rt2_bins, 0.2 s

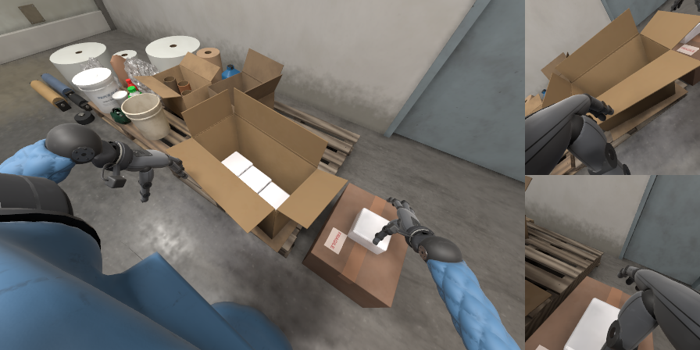R 737 -142 364, 7 32 -94, 100 -1 7, 96, tips 17 -37 107, 32 130 106, 6 131 107, -21 131 104. L 364 437 538, -17 -1 -99, -99 0 17, 96, tips 17 13 122, 29 -106 124, 6 -107 125, -18 -107 121. Camera 297 44 989, 47 34 -82, 59 -81 0

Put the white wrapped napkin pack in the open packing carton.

0 129 129 112 128 128 128 0 128 128 128 128 128 128 128 128 128 128 128 128 128 128 128 128 128 128 0 128 128 128 128 128 128 128 128 128 128 128 128
